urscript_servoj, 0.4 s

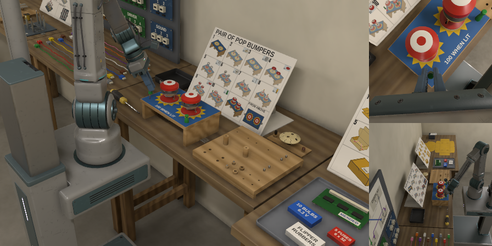R joints -47 0 -10 139 -36 44 109, 357 110 109, 28 -30 -91, -72 -70 1, 11. Torso joints 512. Base. Camera -474 -1009 821, 56 63 -53, 75 -66 1
servoj([-0.8123, -0.0081, -0.1666, 2.4342, -0.6275, 0.7701, 1.9108])
rq_move(228)
set_torso([0.512])
set_base([0.000, 0.000, 0.0000])

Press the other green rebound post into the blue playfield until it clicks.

servoj([-0.8112, 0.0172, -0.1649, 2.4382, -0.6232, 0.7408, 1.9201])
rq_move(255)
set_base([0.000, 0.000, 0.0002])
